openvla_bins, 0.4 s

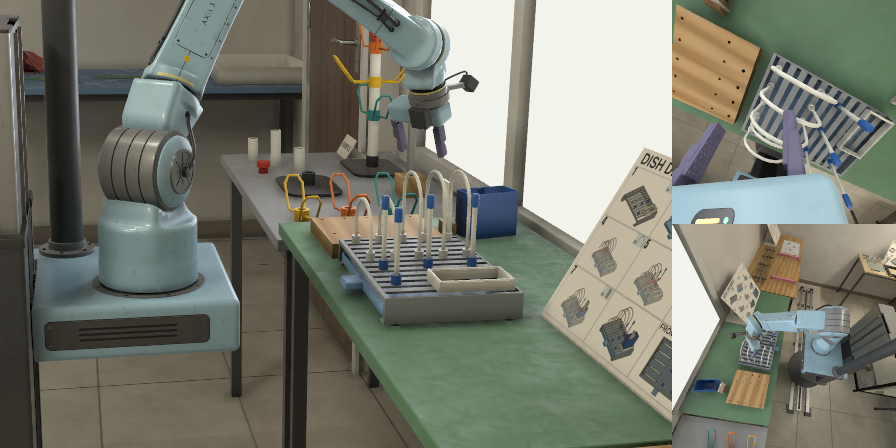R 175 -128 1913, 20 85 48, 77 16 -62, 72. Base. Camera 538, 2 -97 -25

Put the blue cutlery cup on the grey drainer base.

167 124 193 132 158 132 255 128 128 128
